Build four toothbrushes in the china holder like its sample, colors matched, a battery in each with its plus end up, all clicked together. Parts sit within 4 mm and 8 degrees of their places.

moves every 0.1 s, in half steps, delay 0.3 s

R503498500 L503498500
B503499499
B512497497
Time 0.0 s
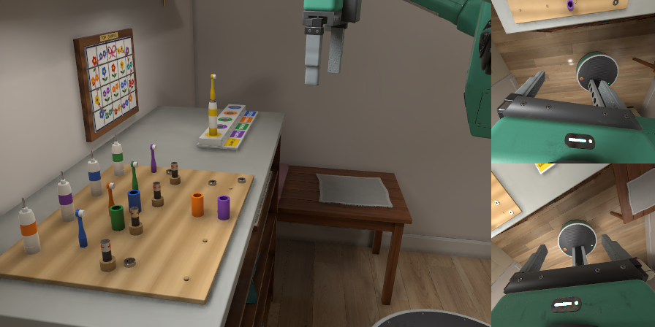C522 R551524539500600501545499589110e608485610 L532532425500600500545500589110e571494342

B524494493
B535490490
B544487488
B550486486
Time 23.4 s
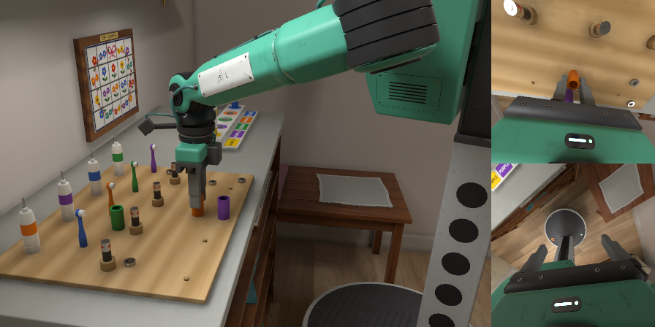C522 R579524588500600501553499585110e621484668 L479596437500600499518501598023e540506377

L502490503
L503482508
L505476524
L508474541
L510468565e469524508
L511462583e451532518
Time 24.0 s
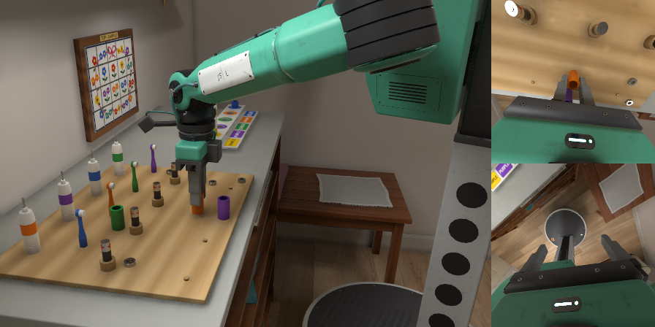C522 R579524588500600501553499585110e621484668 L479594438500600499518501598023e540506377

L511458598
L514458608
L516456614
L516458614
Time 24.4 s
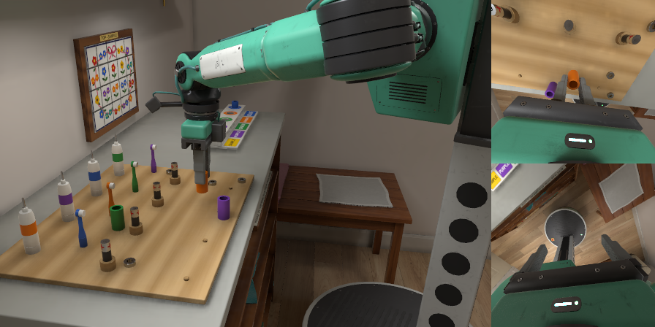C522 R579524588500600501553499585110e621484668 L480587453500600499518501598023e530512380

L516462614
L514464615e399532585
L514468615e403526597
L514470615e408526606
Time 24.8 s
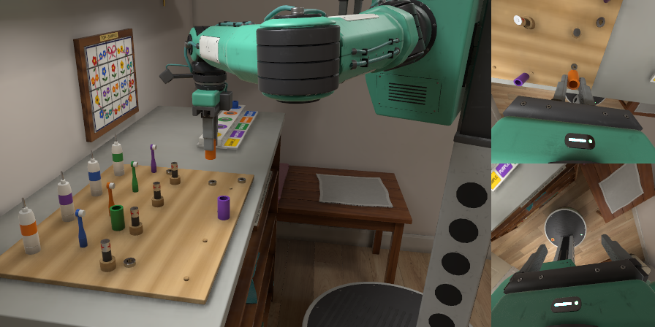C522 R579524588500600501553499585110e621484668 L483578478500600499518501598023e510521393

L517476616
L515478617
L517484619
L515488620
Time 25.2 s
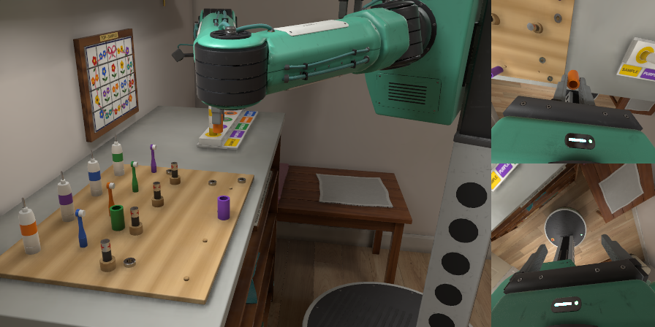C522 R579524588500600501553499585110e621484668 L486571504500600499518501598023e490527416

L512492619
L511496618502500499500
L509502619
L508506620e486500624
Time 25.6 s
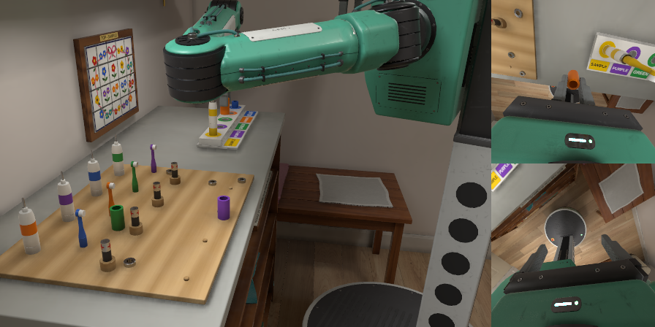C522 R579524588500600501553499585110e621484668 L489568531500600499518501598023e477530444

L507510619
L504514618
L500520616
L499524614
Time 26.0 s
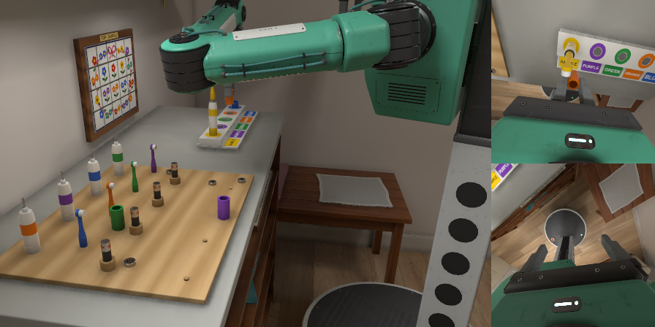C522 R579524588500600501553499585110e621484668 L490569557500600498518502598023e474531471

L497528616
L496532611
L496536597
L494538581e531506577
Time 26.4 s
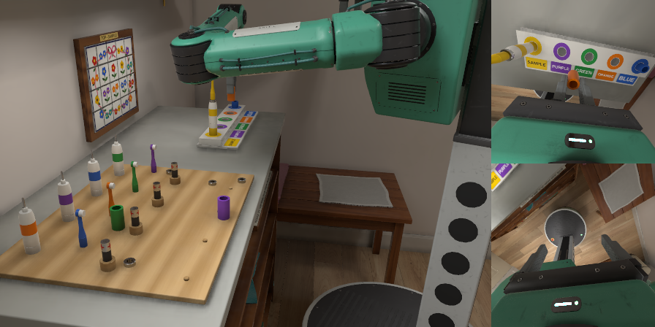C522 R579524588500600501553499585110e621484668 L491574583500600498518502598023e478533496

L495538561e527506557
L494538539
L495532516
L497524502502500499500
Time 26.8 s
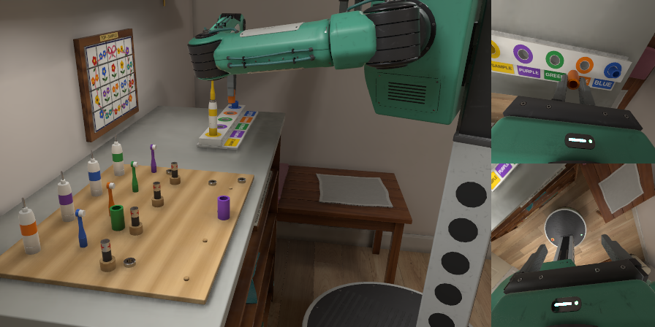C522 R579524588500600501553499585110e621483668 L490582604500600498518502598023e484535513

hold
L500502497
hold
hold
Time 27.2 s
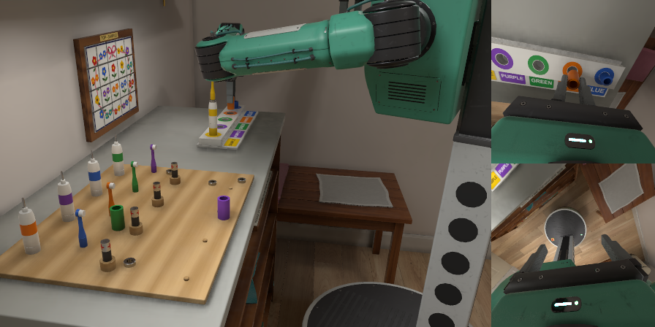C522 R579524588500600501553499585110e621483668 L489589608500600499518501598023e486537515

hold
hold
L501498494
L500498493
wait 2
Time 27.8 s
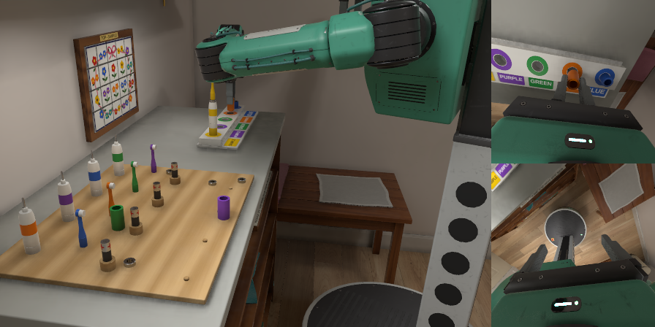C522 R579524588500600501553499585110e621483668 L489589608500600499518501598023e486537515

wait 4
L500500497
L500502497
L500504497
L500506497
L500508497
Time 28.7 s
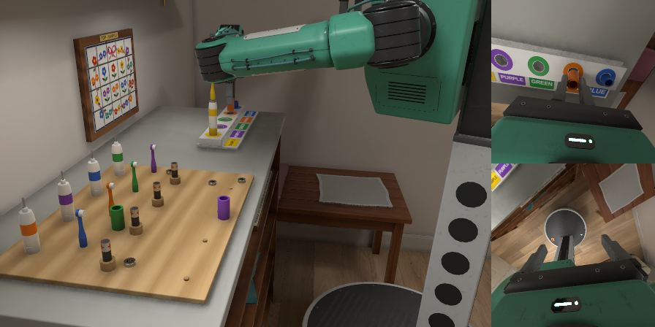C522 R579524588500600501553499585110e621483668 L489589608500600499518501598023e486538515

L500510497
L500508497
L500508497
L500508497
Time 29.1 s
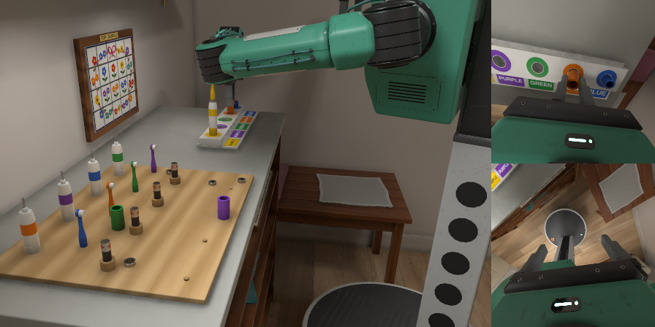C522 R579524588500600501553499585110e621483668 L489591608500600499518501598023e486539515

L500508497
L500508497
L500508497
L500508497
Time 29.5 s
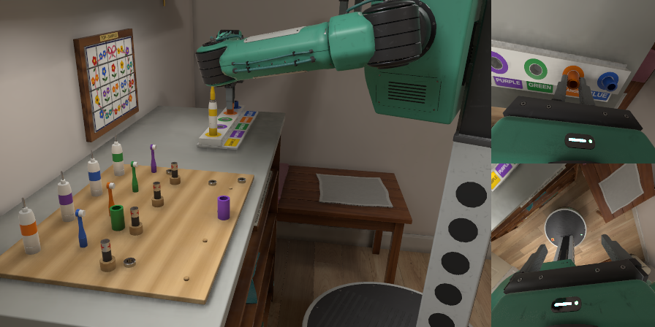C522 R579524588500600501553499585110e621483668 L489594608500600499518501598023e486540515

L502508499
L503506498
hold
hold
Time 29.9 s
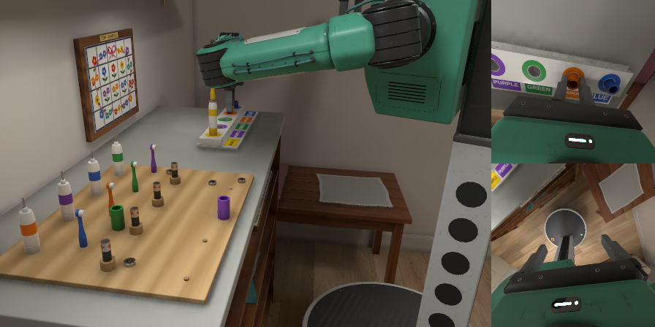C522 R579524588500600501553499585110e621483668 L489596608500600499518501598023e487541515

hold
L500498497500500500519
hold
hold
L500498497
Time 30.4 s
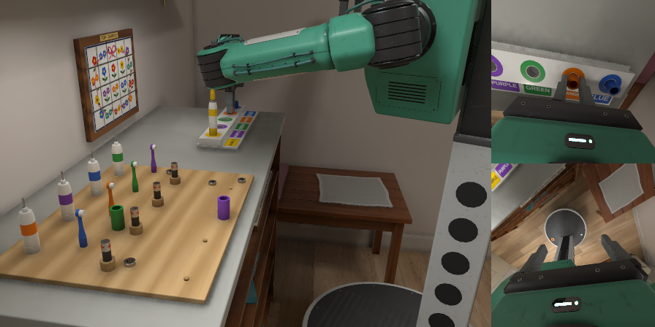C522 R579524588500600501553499585110e621483668 L489596608500600499518501598023e487541515

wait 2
L499486496
L498472494
L490454483
L481444467e480470472
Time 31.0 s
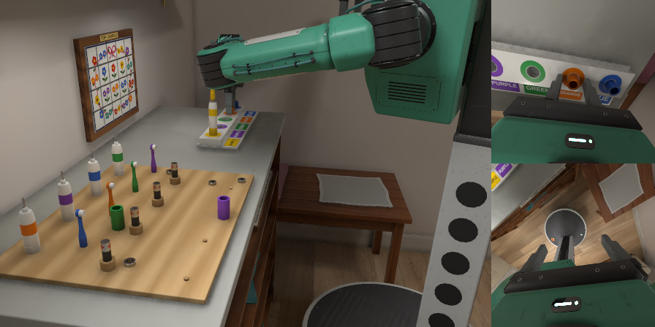C522 R579524588500600501553499585110e621483668 L489596608500600499518501598042e487541515

L467442440e470468448
L455450417
L446460401
L447472393
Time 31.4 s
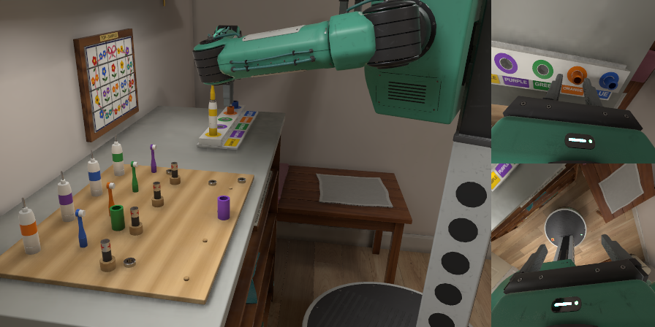C522 R579524588500600500553499585110e621483668 L486586603500600499518501598042e482535508

L451482387e477492396
L454488385e483492394
L459492382e490496391
L465496380e498498391
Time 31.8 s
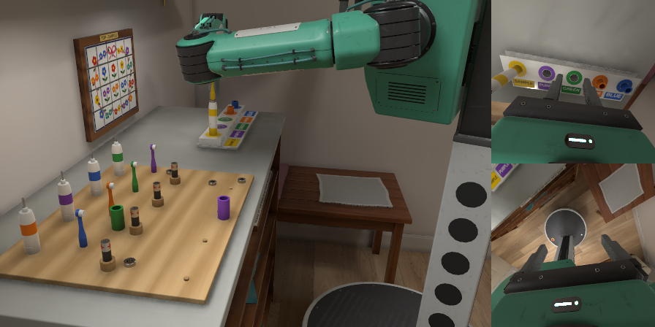C522 R579524588500600501553499585110e621484668 L474579581500600499518500598042e475533486

L472496379
L477498379498500501500
L481498378
L485500377
